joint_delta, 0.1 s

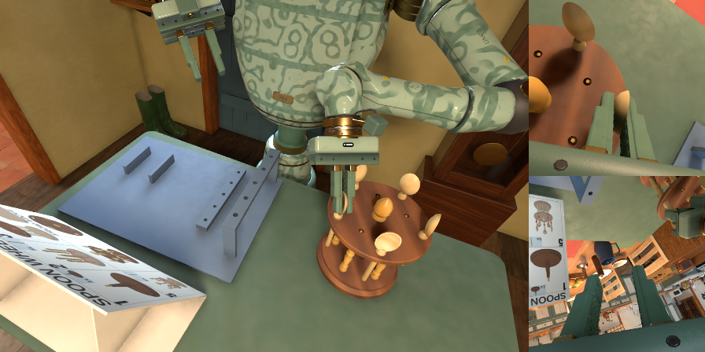R joints 133 40 -129 132 -125 28 -113, 418 -50 356, 45 61 -66, -67 71 21, 31. L joints 62 45 -79 125 72 -129 -34, 456 235 191, 58 32 -75, 48 -88 0, 8. Torso joints 469. Camera 833 224 581, -68 -25 -69, -41 91 6

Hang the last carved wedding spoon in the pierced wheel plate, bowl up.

L495499497496490508496492
